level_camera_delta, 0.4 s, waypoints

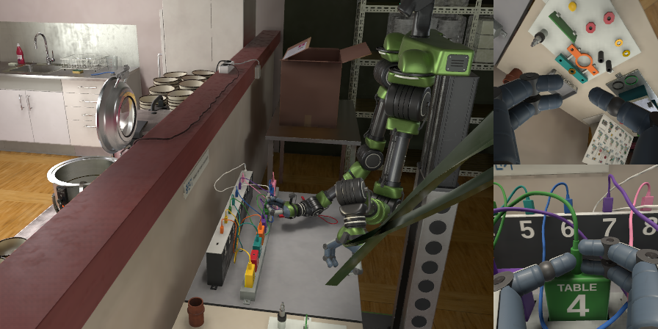R 91 982 1853, -98 -14 17, 18 -6 98, 2, tips 0 -8 125, 12 11 131, -12 11 130. L 265 794 1090, -32 95 -5, 51 13 -85, 26, tips 0 22 130, 12 -21 131, -12 -21 131. Base. Camera 1097, 0 39 92, 100 -1 0

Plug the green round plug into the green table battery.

R502500500500500499498t500509496i500490493m500489495 L499500501500500500499t500501501i500500500m500501500 B500500500
